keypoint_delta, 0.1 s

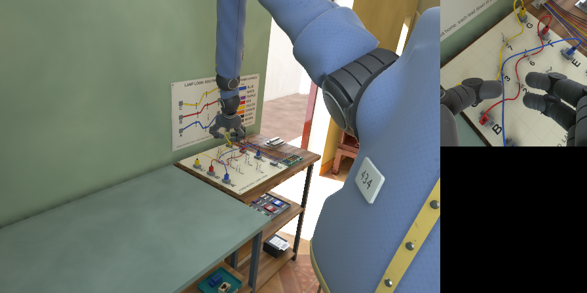R 55 509 1285, 1 81 58, 100 2 -3, 26, tips 0 -25 158, 15 24 160, -15 24 160. Base. Camera 684, 2 40 92, 100 -5 0

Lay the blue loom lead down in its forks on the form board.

R499500501507501501498501500t500501500i500500500m500499500 B500500500
